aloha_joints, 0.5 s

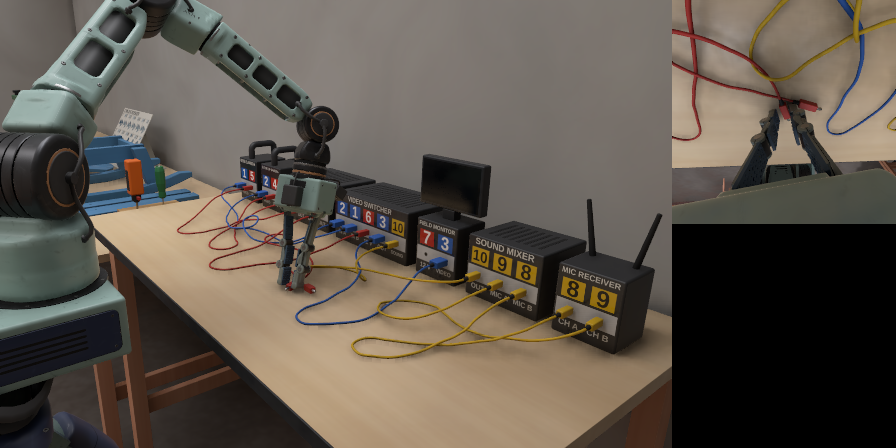R joints -43 47 -49 105 31 63 140, 432 29 25, -29 -10 -95, 33 -95 0, 20. Torso joints 316. Base. Camera -70 -751 415, 59 75 -30, 79 -61 0
[-0.746, 0.826, -0.850, 1.830, 0.550, 1.101, 2.452, 0.14, 0.316, 0.000, 0.000, 0.000]

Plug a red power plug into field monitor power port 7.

[-0.742, 0.833, -0.848, 1.813, 0.551, 1.109, 2.456, 0.00, 0.316, 0.000, 0.000, 0.000]
